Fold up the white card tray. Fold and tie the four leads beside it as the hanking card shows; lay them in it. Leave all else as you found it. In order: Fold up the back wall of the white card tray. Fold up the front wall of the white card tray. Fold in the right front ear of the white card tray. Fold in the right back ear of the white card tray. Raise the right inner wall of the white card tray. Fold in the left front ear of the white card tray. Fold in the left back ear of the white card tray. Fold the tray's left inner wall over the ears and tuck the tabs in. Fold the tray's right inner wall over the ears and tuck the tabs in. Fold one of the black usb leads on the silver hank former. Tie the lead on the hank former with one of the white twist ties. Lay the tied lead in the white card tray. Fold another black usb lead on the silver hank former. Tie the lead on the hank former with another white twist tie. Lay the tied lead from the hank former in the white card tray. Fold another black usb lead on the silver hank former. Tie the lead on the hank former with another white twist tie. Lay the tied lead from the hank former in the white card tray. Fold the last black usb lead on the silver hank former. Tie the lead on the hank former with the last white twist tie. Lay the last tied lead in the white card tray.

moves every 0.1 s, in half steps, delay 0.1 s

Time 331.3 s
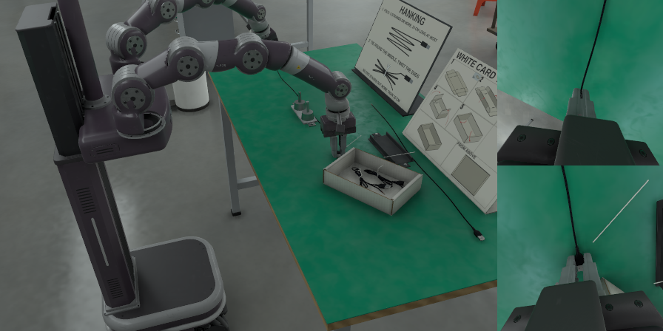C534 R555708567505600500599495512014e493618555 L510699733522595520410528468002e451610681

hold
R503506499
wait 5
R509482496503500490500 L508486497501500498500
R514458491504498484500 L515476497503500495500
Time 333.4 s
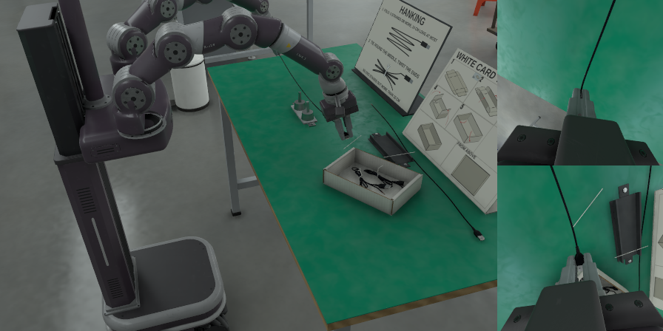C534 R560690565525597504596475515014e486599552 L516690732528593523411534469002e451606679

hold
hold
hold
L496498503
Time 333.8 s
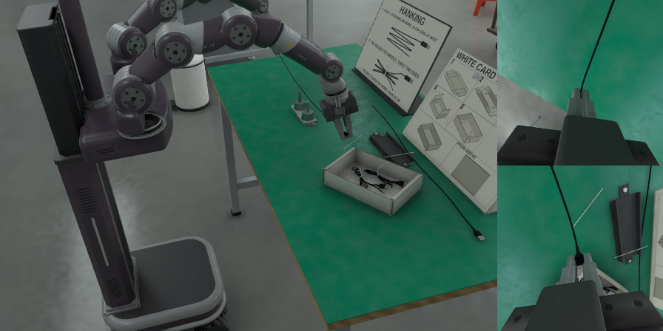C534 R560690565525597504596475515014e486599552 L516690732528593523411534469002e451606679

L496498507
L495498511
L495498511
L495498511
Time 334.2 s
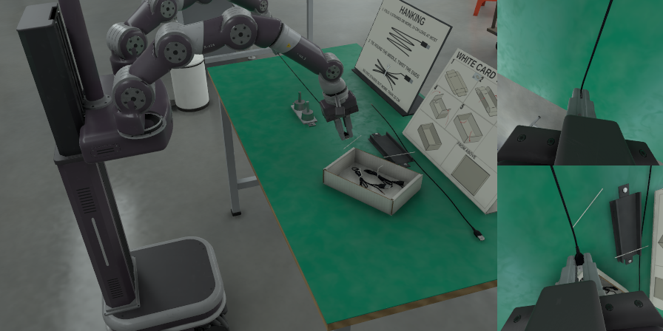C534 R560690565525597504596475515014e486599552 L515690734528593523411534469002e451607680

L498498495
hold
L498496495
hold
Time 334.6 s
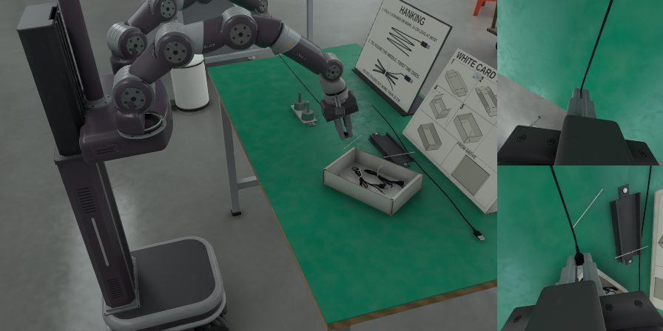C534 R560690565525597504596475515014e486599552 L515690734528593523411534469002e451607680

hold
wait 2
R490506497500500504500 L490508497499500502500
R480516494499500506500 L482516495498500504500
R476520494498500508500 L480522494497500505500
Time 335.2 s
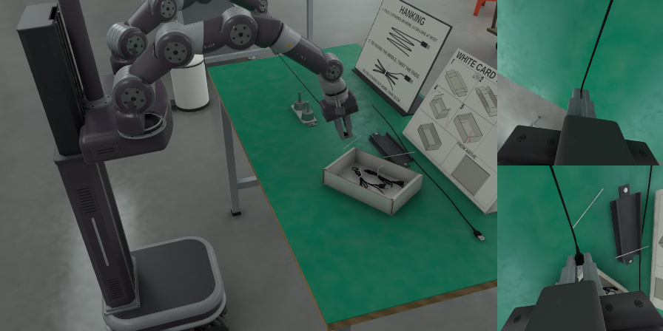C534 R559691565523597504596477515014e487600552 L514691733527594522411533469002e450607680

R478520495498500508500 L480522494497500505500
R480526494498500508500 L480528494497500505500
R483530494498500508500 L483530494497500505500
R488520496 L491520495
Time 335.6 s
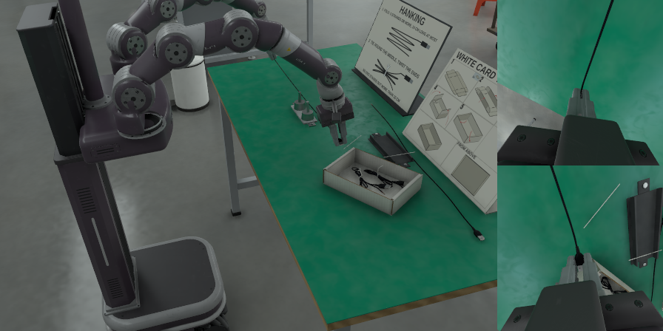C534 R554697564517599503597483515014e488603552 L510698732523595520410529468002e450609681

L496506498
R498498499
hold
R496498498500502500500
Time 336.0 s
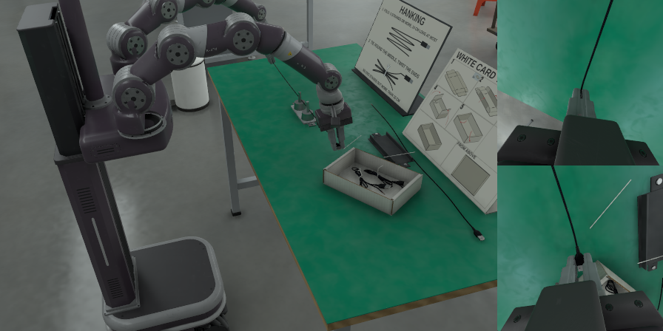C534 R554699564516599502598484515014e488603552 L510699732523595520410528468002e450610681

R454498494502526510500 L485502494496496503500
R392496487503558524500 L469508491493490505500
R352494496502572526500 L463510488493490505500
R340494510501570521500 L471508490493492505500
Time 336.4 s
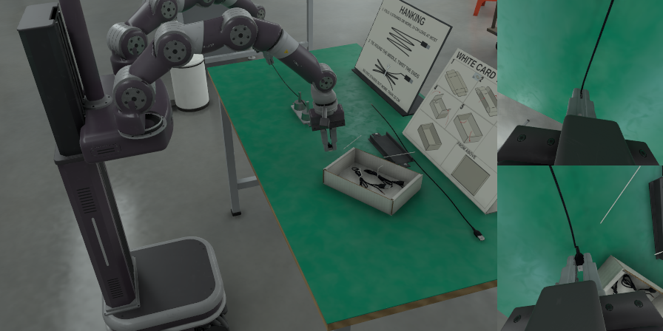C534 R540698563507600501599493489014e482594552 L506701731520596517411525463002e449609681

R344496532501564512500 L480508492495494504500
R351496549501564507500 L484508492495496504500
R361496570500564504500 L488506494
R370496586500564504500
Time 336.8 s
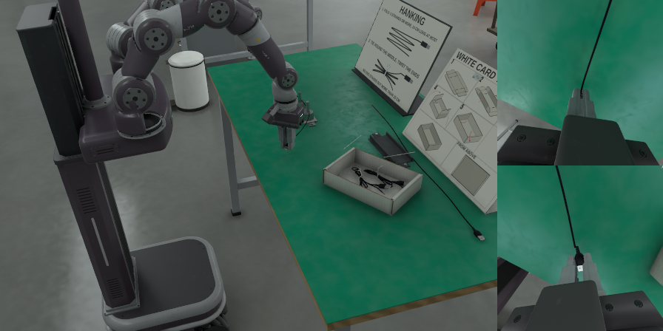C534 R506698573501600500580499440014e468583559 L502703730516598514411521459002e449609682

R383496602501564503500
R396496615501566503500
R415496627502566501500
R432496638504566502500
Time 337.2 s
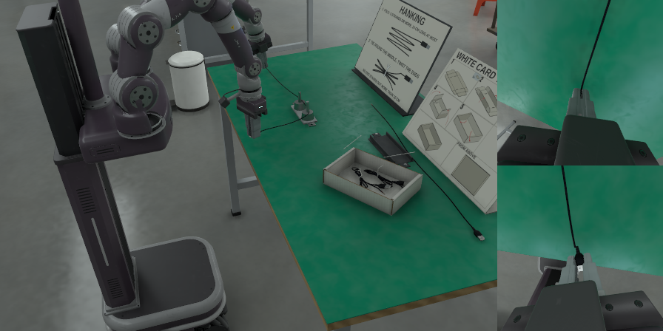C534 R486697592501600498549498413014e456580573 L502703730516598514411521459002e449609682

R452492646504566502500
R470488651504566502500
R492480651504566500500
R513472650508566497500
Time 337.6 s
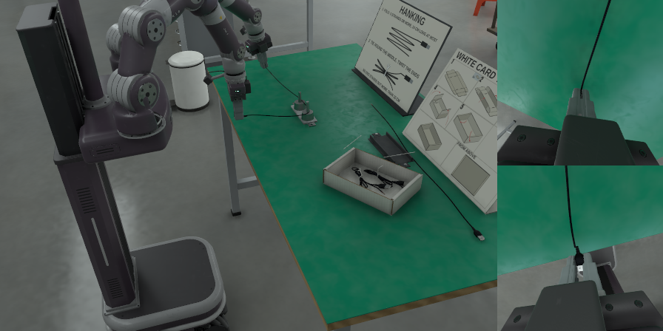C534 R478695622500600499504499400014e451586588 L502703730516598514411521459002e449609682

R534460643519564494500
R556448632528562490500
R577436613536562487500
R594430598540564487500
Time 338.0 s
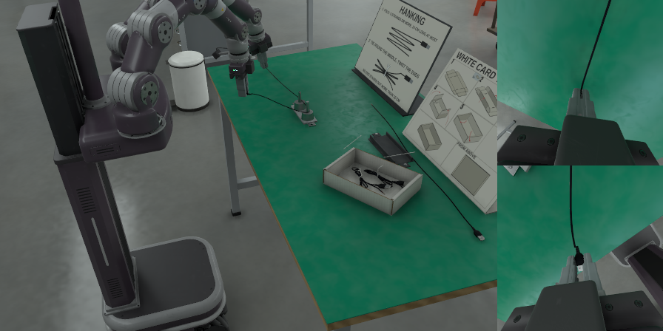C534 R486687651507599511460512409014e452591596 L502703730516598514411521459002e449609682

R611430582544564489500
R624436566543564491500
R633452552544566493500
R637472543545570496500
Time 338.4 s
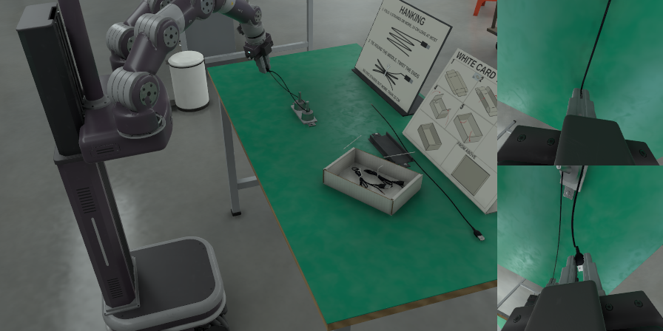C534 R509673667523592532426538444014e460597596 L502703730516598514411521459002e449609682

R631492534546564499500 L499498497
R619506523545556496500
R585514514537540494500
R545518512525522495500
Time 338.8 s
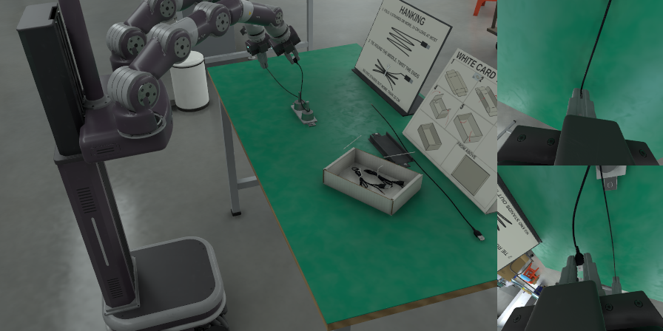C534 R535673674539580545412547492014e468611597 L502703730516598514411521459002e449609682

R520538517518508491500
R511566526518504487500
R493582526513496488500
R470582523500488491500
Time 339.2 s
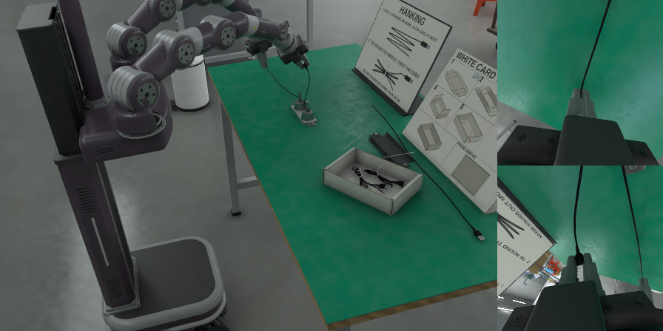C534 R539684679547571552415553504014e469623599 L502703730516598514411521459002e449609682

R435570512479472496500
R405558501460458500500
R397534486450448501500
R406512472450446501500
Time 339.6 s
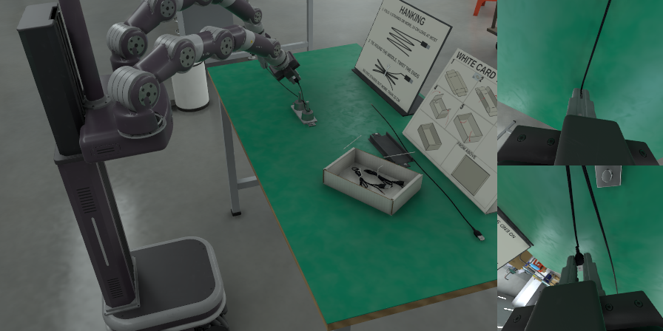C534 R525698681537579548419553476014e464624602 L502703730516598514411521459002e449609682

R408500451448436500500
R404498428445424501500
R409498406445414501500
R423496391450410501500
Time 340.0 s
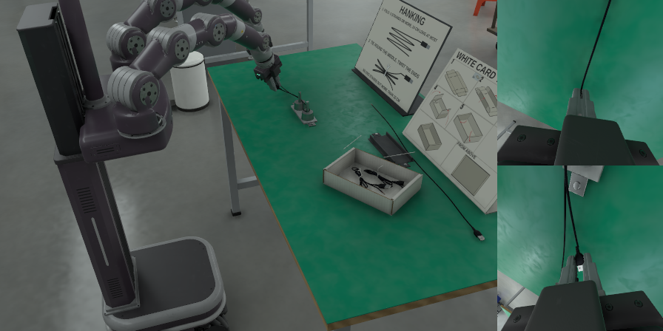C534 R507699670520593529445535425014e460611602 L502703730516598514411521459002e449609682

R447496380456406502500
R470496374462406503500
R494494371471406503500
R517490374478406504500
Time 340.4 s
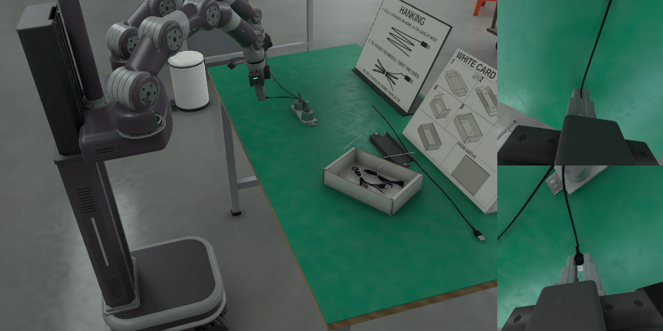C534 R498698643507599509515508401014e460599594 L502703730516598514411521459002e449609682

R540484383484406501500
R561478394490406497500
R580470413495404493500
R593464433497406487500
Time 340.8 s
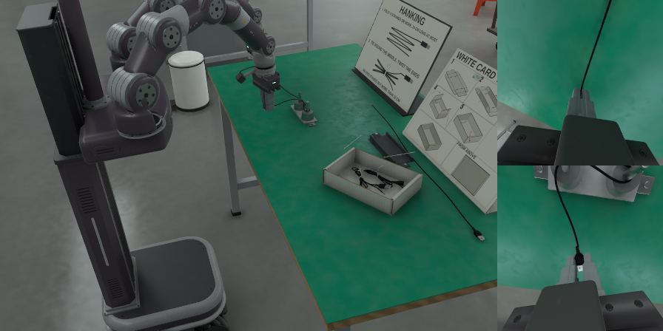C534 R508695624504600504567501426014e467594583 L502703730516598514411521459002e449609682

R601462457499406479500
R607466476499406475500
R607480494497406471500
R604492508496408469500
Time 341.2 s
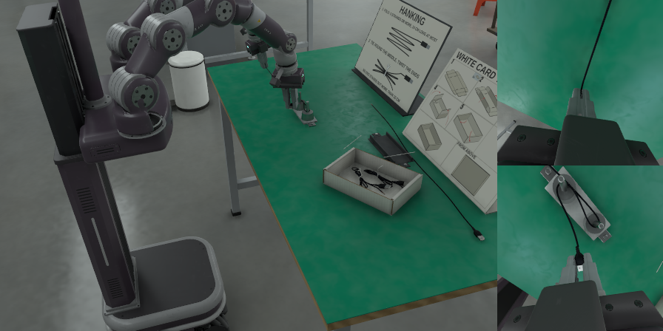C534 R529689617513599509598488485014e474596578 L502703730516598514411521459002e449609682

R593504521494414468500
R581512526494424468500
R561522522495444475500
R540528514497464485500
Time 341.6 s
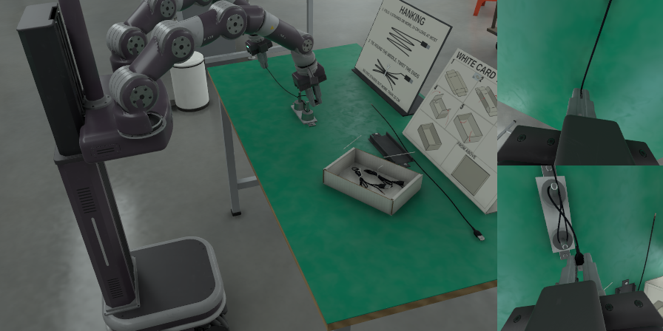C534 R547691622526595516586470541014e480606579 L502703730516598514411521459002e449609682

R520536508497480492500
R510544507498488495500
R497548514499490497500
R487544520499490497500
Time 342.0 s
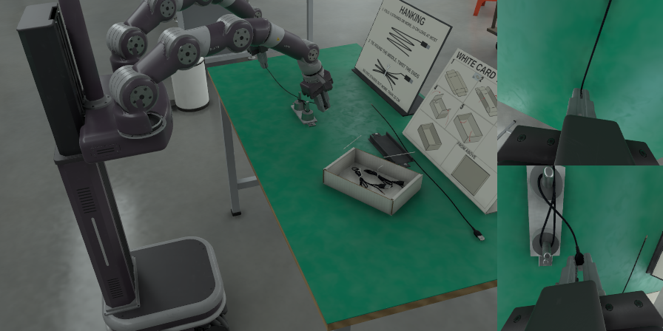C534 R551699624528594517578467554014e482616581 L502703730516598514411521459002e449609682

R486528518498492499500
R492512507
hold
hold
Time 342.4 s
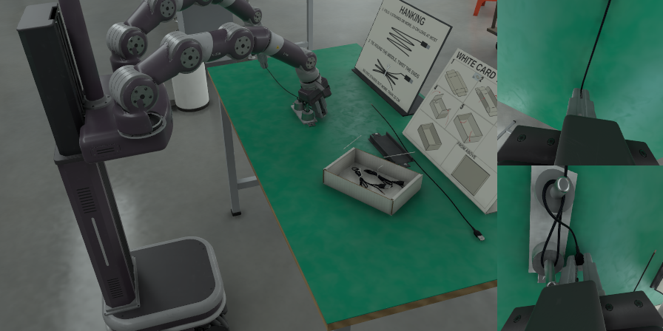C534 R549705627528594518575467558014e482619582 L502703730516598514411521459002e449609682

hold
hold
R498498499501500498504
hold
R497498496500500500510
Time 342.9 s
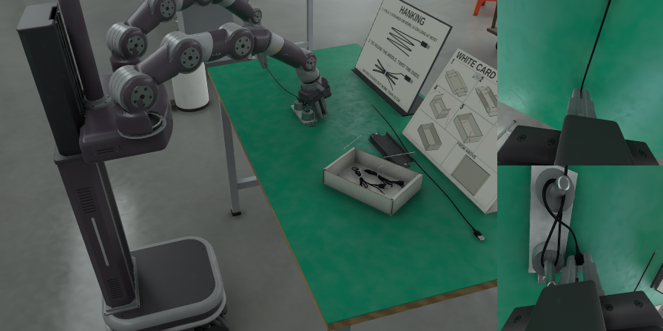C534 R549705627529594518575466557014e482618582 L502703730516598514411521459002e449609682

R497498496502500501506
R499482497
R505430498500500500500
R506390488500504500500 L497496496500496500500
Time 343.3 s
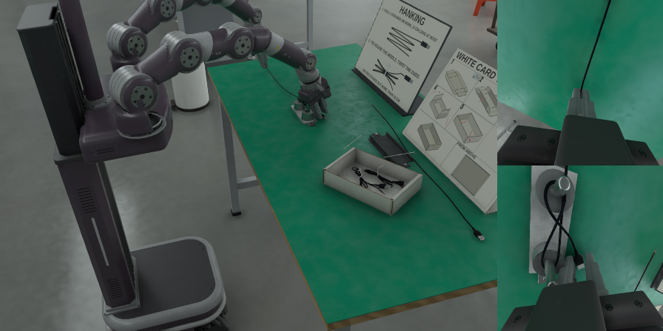C534 R550702627528594519575467557020e481615582 L502703730516598514411521459002e449609682

R499392454501514503500 L495498493498488499500
R490416414502528505500 L476498481493478501500
R482442374503540508503 L422490455483466511500
R474458349503550508504 L373480433477456518500
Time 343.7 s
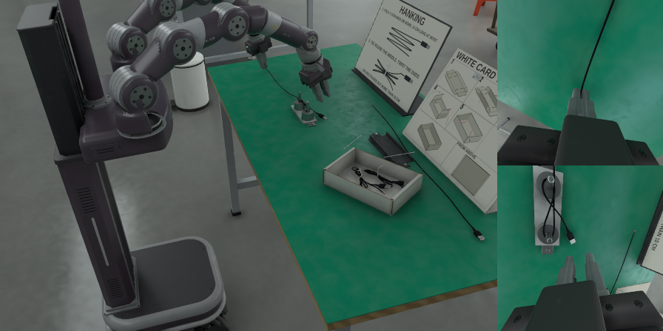C534 R549682612529595515585468542023e478596573 L496703726512599511418516445002e447604681

R469466338503554508500 L355476410477452518500
R468466335504554509500 L360478397481450515500
R469468336504552509500 L374484382488450510500
R470470339502552510503 L387488370495452504500
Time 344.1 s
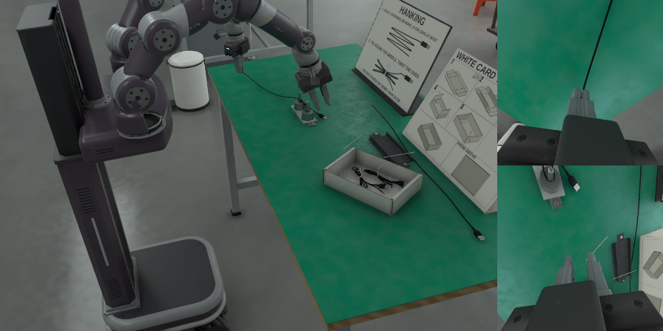C534 R544675579528596508596472507024e472582557 L468698705502600501442502418002e436586674

R470470339502554510500 L399490359496452503500
R469468338502554510500 L411492349495450504500
R469468338504554509500 L426496341494450508500
R469468340503554508503 L444498337495450511500
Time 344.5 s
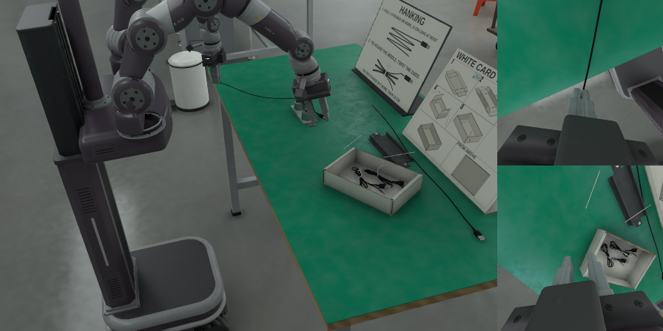C534 R539669550524597502594477474027e467574542 L451697679499600501470501405002e429575658

R469468340502552510500 L462498332495450513500
R471472359502546510500 L478498329500450513500
R483482415500528504500 L495496326503450508500
R493492470 L510496327504452500500
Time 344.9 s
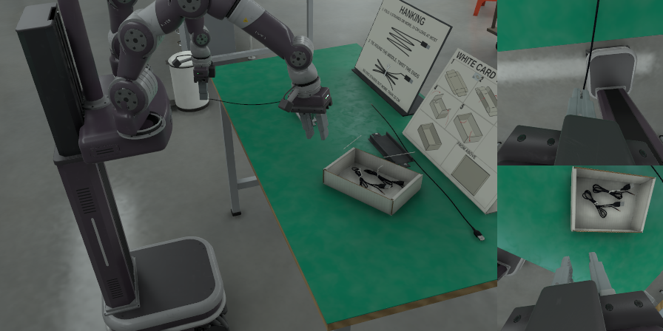C534 R533664519518598498580484443030e464572531 L446696640491600501510502401002e432572637

R497496496 L528492332503450490500
L545488337498450486500
L562480341494450486500
L578472349494450490500
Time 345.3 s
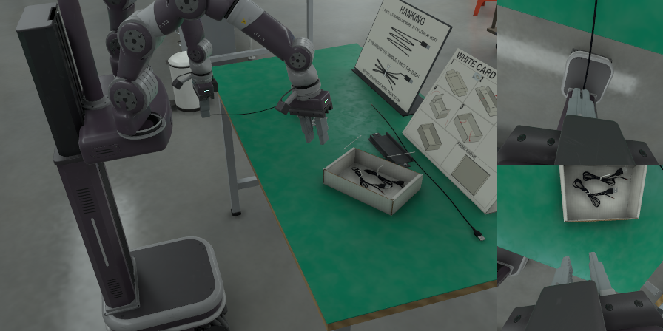C534 R533663518518598496580483443030e464572531 L455694607498600503544503410002e431572615

L594462361494450495500
L606450377495452497500
L615430399494454495500
L617410425490458488500
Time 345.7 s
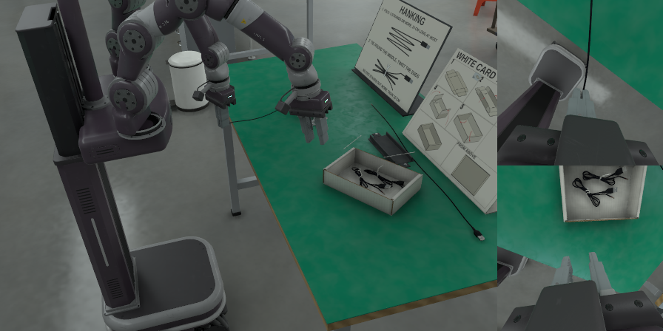C534 R533664518518598496580483443030e464572531 L473686584500600501569501428002e436575606

L621392452484460478500
L623386475479462471500
L628388496477460466500
L634396510475458465500
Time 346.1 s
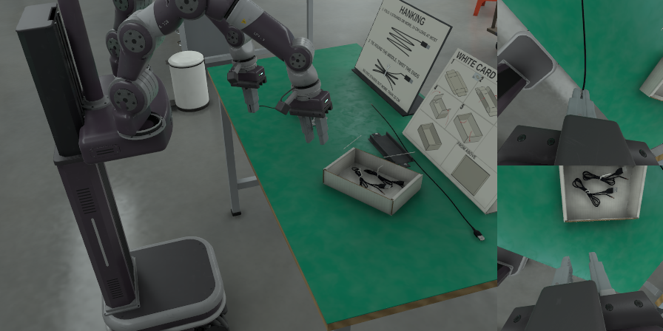C534 R533663518518598496580483443030e464572531 L502662575519598490587478456002e437572609

L637402527476456468500
L637414539476454472500
L632438541475452474500
L633464539473450475500
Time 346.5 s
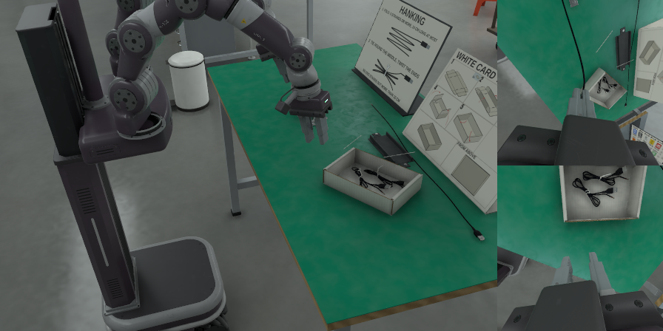C534 R533664518518598496580483443030e464572531 L527646581539591485590459486002e443574613

L644484543467446476500
L645498545466444478500
L619510539472456481500
L585524519480470483500
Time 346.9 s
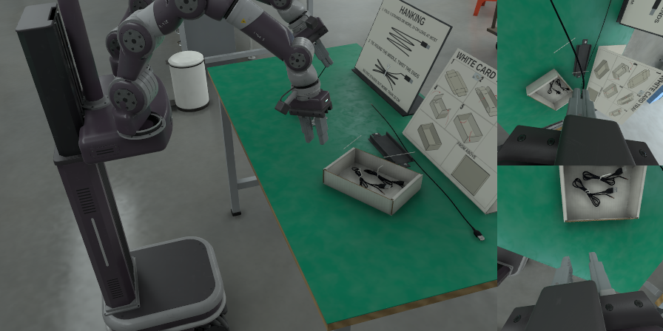C534 R533664518518598496580483443030e464572531 L556644589557580485580448529002e457588615

L562546493483484485500
L552574468486492484500
L551612450487498478500
L543640439490502477500
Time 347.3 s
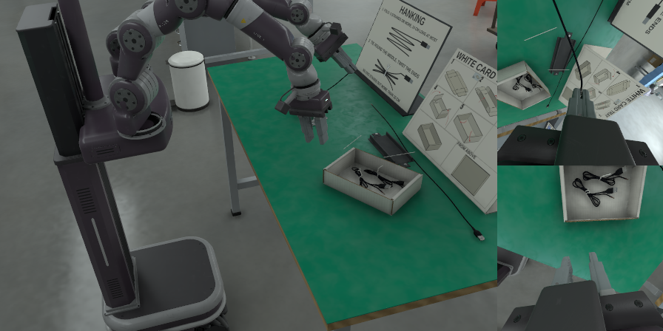C534 R533663518518598496580483443030e464572531 L570656587567572483571445544002e465604613

L519656438494508481500
L489648438500514491500
L458624442509518505500
L426594446520524517500
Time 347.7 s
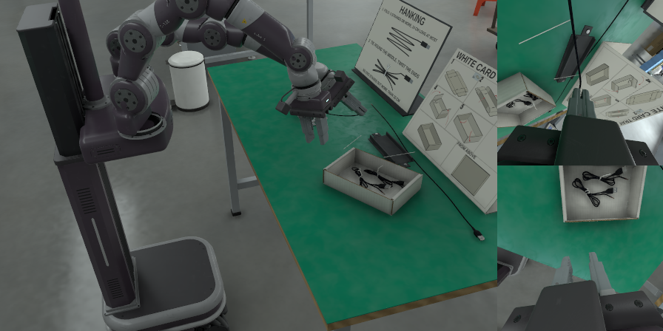C534 R533664518518598496580483443030e464572531 L573686574572565477568439541002e468625607

L393564450533534533500
L367538457542544544500
L349516470548554547500
L339506489547560544500
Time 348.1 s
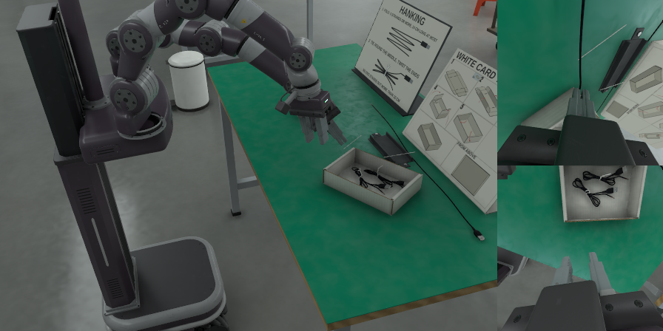C534 R533664518518598496580483443030e464572531 L550698564549585480587452507002e464617600

L333500511543564540500
L331500532539566538500
L334500556534568535500
L344500580528570532500
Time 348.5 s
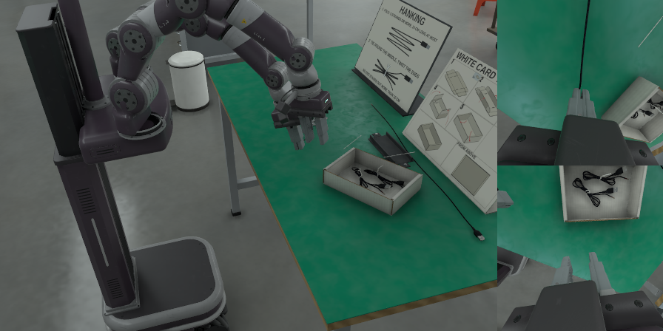C534 R533664518518598497580483443030e464572531 L517699567518598492588480456002e455599599

L359498601521572524500
L384498600514564516500
L429498565506538510500
hold
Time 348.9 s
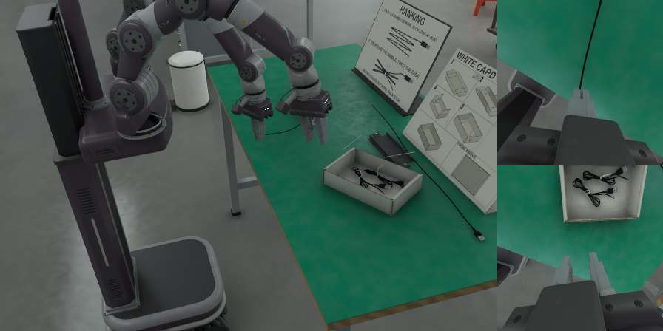C534 R533663519518598496580483443030e464572531 L491698585502600500560499420002e448587605

hold
hold
hold
hold
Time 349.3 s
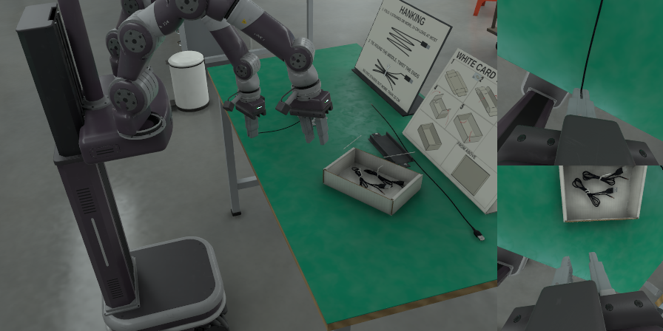C534 R533664518518598497580483443030e464572531 L490698586500600500558500419002e448587605

R495496504 L497498505
R495496504 L497500505
R497496505
hold
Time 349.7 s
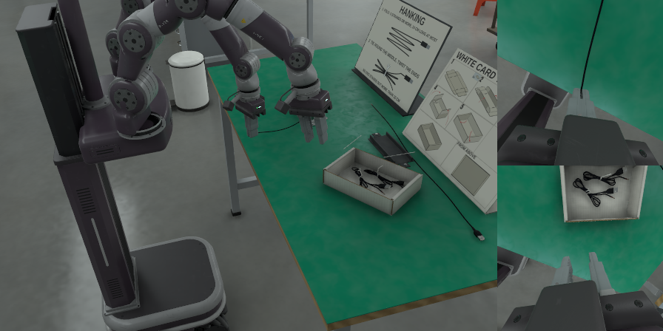C534 R533663519518598496580483443030e463571532 L489699587500600500558500419002e448587606

hold
hold
R498498499502502501500 L466494561500530500500
R499500497 L438490621500558500500
